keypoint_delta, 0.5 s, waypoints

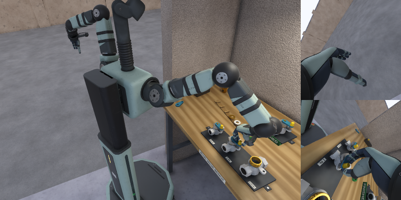R 366 700 617, 3 100 3, -38 -1 92, 26, tips 12 20 104, 20 59 105, 5 59 105, -8 34 55. L -547 491 1353, -2 100 2, 41 3 -91, 81, tips 13 10 103, 18 -89 104, 3 -89 105, -11 -90 102. Base. Camera 810, -4 58 81, 100 7 0

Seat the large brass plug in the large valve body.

R516458590494500491510500505t500499500i500501500m500501500r500500500 L500500500 B500500500
